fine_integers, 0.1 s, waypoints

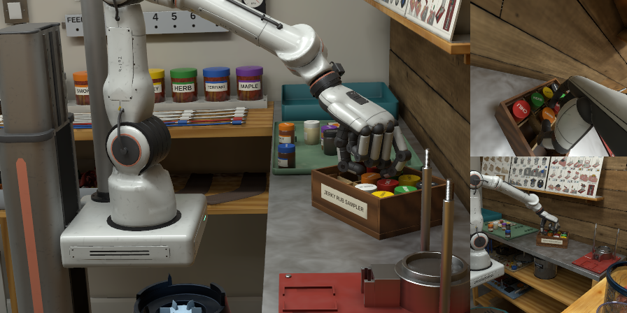R 558 -169 66, 4 -3 -100, 83 -55 5, 19, tips 25 39 155, 25 95 157, 9 64 89, -14 61 79, -31 59 72. Base. Camera 410 -1591 509, -8 96 -26, 100 7 -4
55839,-16936,6577,27248,14600,306,1921,2491,3891,15484,2462,9494,15667,904,6389,8915,-1417,6118,7942,-3095,5912,7212,0,0,0

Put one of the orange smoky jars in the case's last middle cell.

55736,-16980,6381,27282,14599,269,2190,2511,3766,15484,2469,9648,15668,907,6359,8965,-1437,6156,7890,-3036,5892,7272,78,2,4
